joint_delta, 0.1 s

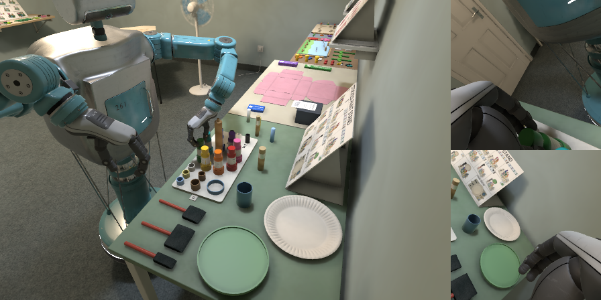R joints 135 77 -101 114 96 -71 16, 485 -333 1074, 0 0 -100, 92 38 0, 41, tips 15 19 124, 21 75 126, 4 75 125. L joints 96 37 -98 106 114 -57 -58, 404 61 864, 1 0 -100, 46 89 0, 21, tips 15 -25 125, 22 -61 126, 4 -63 125. Torso joints 236. Base. Camera 854 -592 1419, -37 71 -61, 89 45 -1

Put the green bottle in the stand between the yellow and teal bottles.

R500500500500500500500501t500500500m500500500 L508502507505506493506502t500500500i500499500m500498500 B500500500
